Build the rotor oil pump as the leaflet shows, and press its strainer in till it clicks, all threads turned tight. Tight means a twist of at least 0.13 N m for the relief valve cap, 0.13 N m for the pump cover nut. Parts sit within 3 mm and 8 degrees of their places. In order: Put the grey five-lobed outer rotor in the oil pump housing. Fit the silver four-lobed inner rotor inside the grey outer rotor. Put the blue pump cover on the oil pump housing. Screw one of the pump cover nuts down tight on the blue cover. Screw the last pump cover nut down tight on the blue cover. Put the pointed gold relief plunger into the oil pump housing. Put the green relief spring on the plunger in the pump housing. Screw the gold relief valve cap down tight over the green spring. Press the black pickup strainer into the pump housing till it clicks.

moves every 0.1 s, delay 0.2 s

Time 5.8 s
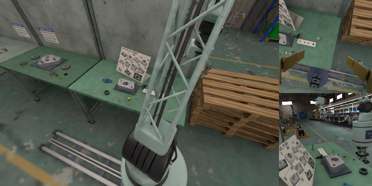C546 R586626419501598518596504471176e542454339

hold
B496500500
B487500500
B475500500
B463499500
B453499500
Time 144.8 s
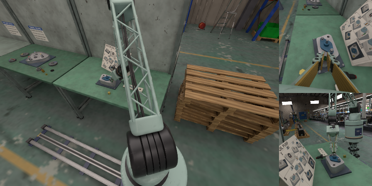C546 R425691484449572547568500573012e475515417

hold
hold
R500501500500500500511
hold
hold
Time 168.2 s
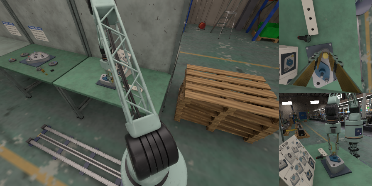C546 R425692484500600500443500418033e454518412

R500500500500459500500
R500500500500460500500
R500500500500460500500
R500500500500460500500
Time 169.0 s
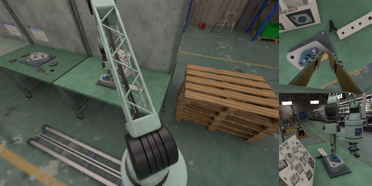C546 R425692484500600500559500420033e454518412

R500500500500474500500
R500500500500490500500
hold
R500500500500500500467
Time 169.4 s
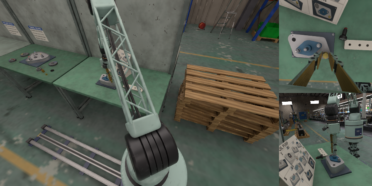C546 R425692484500600499590500456033e454518413

hold
hold
hold
hold
hold
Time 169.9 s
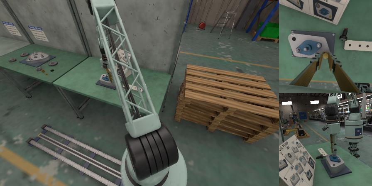C546 R425692484500600500590500456024e454518412

hold
hold
R500500500500518500500
R500500500500535500500
R500500500500540500500
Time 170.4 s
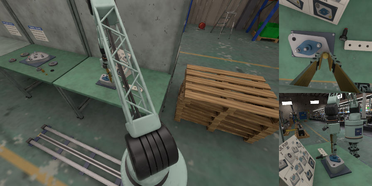C546 R425692484500600500584500446023e454518412

R500500500500540500500
R500500500500541500500
R500500500500541500500
R500500500500541500500
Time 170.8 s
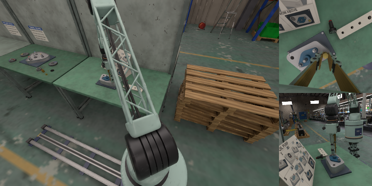C546 R425692484500600500545500411023e454518412

R500500500500540500500
R500500500500540500500
R500500500500540500500
R500500500500541500500
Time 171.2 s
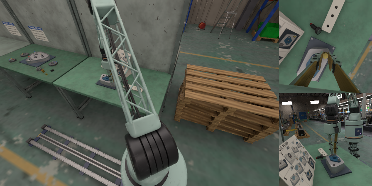C546 R425692484500600500484500401023e454518412

R500500501500541500500
R500500501500540500500
R500500501500540500500
R500500501500541500500
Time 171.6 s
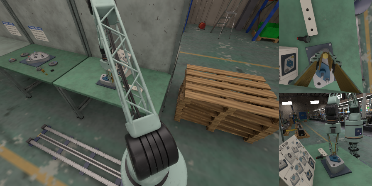C546 R425692484500600500424500435023e454518412

R500500501500541500500
R500500501500541500500
R500500501500540500500
R500500501500540500500
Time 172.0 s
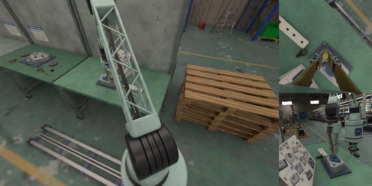C546 R425692484500600500400500492023e454518412

R500500501500541500500
R500500501500541500500
R500500501500540500500
R500500501500540500500
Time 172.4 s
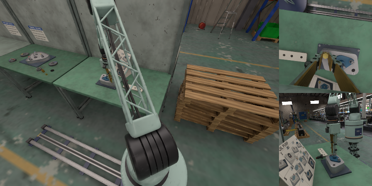C546 R425692484500600500411500545023e454518412

R500500501500541500500
R500500501500541500500
R501500501500540500500
R501500500500540500500
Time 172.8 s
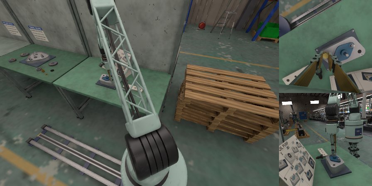C546 R425692484500600500454500589023e453518412

R501500500500541500500
R500500500500541500500
R500500500500540500500
R501500500500540500500
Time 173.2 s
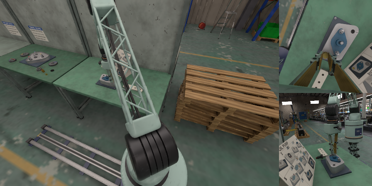C546 R425692484500600500522500598023e453518412

R501500500500541500500
R501500500500541500500
R500500500500533500510
R500500500500516500500
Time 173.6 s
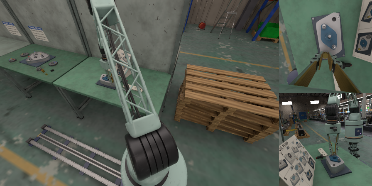C546 R425692484500600500569500572023e454519412

hold
R500500500500500500500
hold
hold
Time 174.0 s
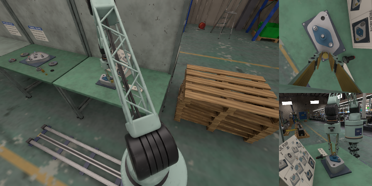C546 R425692484500600500584500555033e454519413

R500500500500492500500
R500500500500475500500
R500500500500463500500
R500500500500459500500
R500500500500459500500
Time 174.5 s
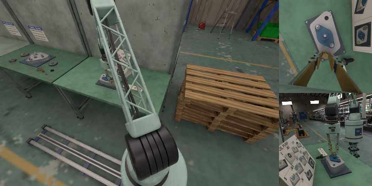C546 R425692484500600500568500574033e453519412

R500500500500459500500
R500500500500460500500
R500500500500460500500
R500500500500459500500
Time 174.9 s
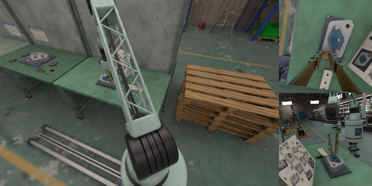C546 R425692484500600500511500599033e453518412

R500500500500459500500
R500500500500459500500
R500500500500459500500
R500500500500459500500
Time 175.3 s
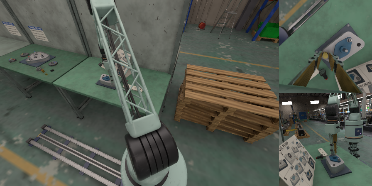C546 R425692484500600500458500591033e453518412

R500500500500459500500
R500500500500460500500
R500500500500461500500
R500500500500461500500
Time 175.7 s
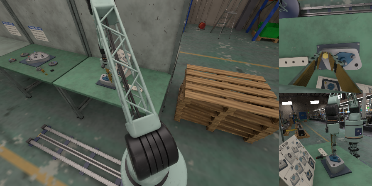C546 R425692484500600500409500541033e454518412

R500500500500461500500
R500500500500461500500
R500500500500462500500
R500500500500465500500
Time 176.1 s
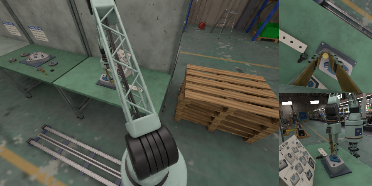C546 R425692484500600500401500490033e454518412

R500500500500479500500
hold
hold
R500500500500501500467
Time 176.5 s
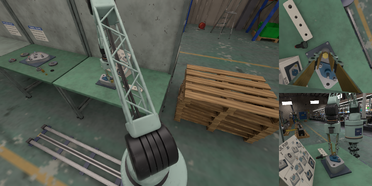C546 R425692484500600500417500445033e454518412

hold
hold
hold
hold
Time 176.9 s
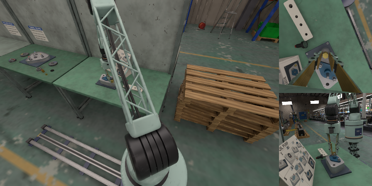C546 R425692484500600500416500445031e454518412

hold
hold
hold
R500500500500517500500
R500500500500534500500
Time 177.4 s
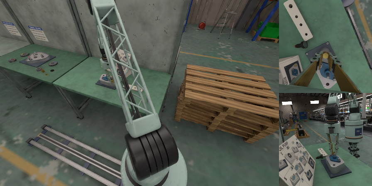C546 R425692484500600500416500445023e454518412

R500500500500540500500
R500500500500540500500
R500500500500541500500
R500500500500541500500
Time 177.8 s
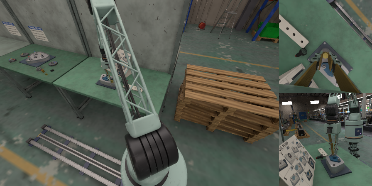C546 R425692484500600500401500483023e454518412

R500500500500540500500
R500500500500540500500
R500500500500540500500
R500500500500540500500
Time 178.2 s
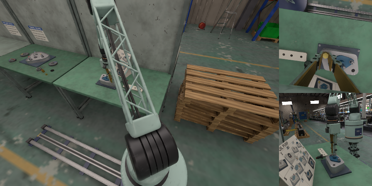C546 R425692484500600501410500544023e454518412

R500500500500541500500
R500500500500541500500
R500500500500540500500
R500500500500540500500
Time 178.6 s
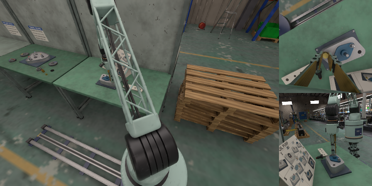C546 R425692484500600500452500588023e453518412

R500500500500540500500
R500500500500540500500
R500500500500541500500
R500500500500541501500
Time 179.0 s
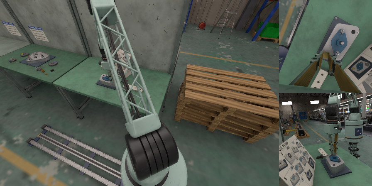C546 R425692484501600500512500599023e453518412

R500500500500537501500
R500500501500523500500
hold
hold
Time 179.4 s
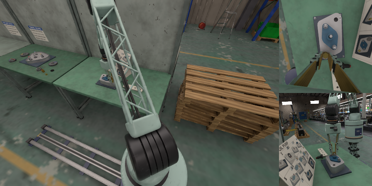C546 R425692484500600500564500577025e454518412

R500500500500502500508
hold
hold
hold
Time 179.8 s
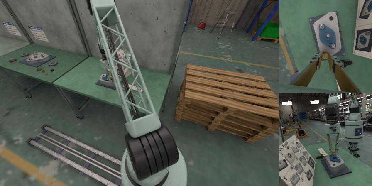C546 R425692484501600500569500572025e453519412

hold
hold
R500492500
R501484501499497500506
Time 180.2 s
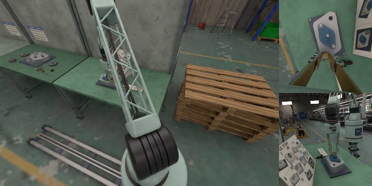C546 R425692484500600500570500571033e453519412

R507481502496487498500
R513484505492476496510
R517490506490466493500
R520495506489461491505
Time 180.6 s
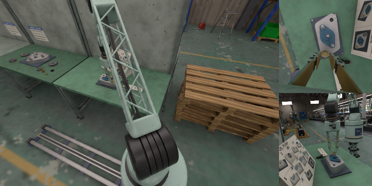C546 R426687485502600498564501577039e454516412

R521501506490460489500
R521503508493460487504
R520504507495461486500
R519504507498462485500
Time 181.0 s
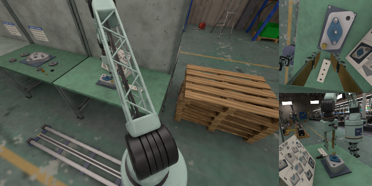C546 R434684487517598488515510598048e453523415

R519506507500463485500
R516508506502464485500
R514510506504466486500
R512510505505468487500
